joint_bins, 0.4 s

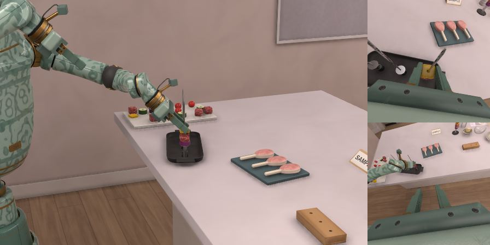R joints 113 46 -72 103 -107 86 -11, 525 -125 391, 48 52 -70, 74 -68 1, 34. L joints 72 28 -64 82 56 -103 -77, 675 240 109, 64 31 -71, 44 -90 0, 32. Torso joints 346. Base. Camera 1447 -1416 734, -40 86 -32, 91 42 -1

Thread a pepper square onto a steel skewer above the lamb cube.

128 128 128 128 128 128 128 79 128 128 128 128 129 127 128 72 128 128 128 128
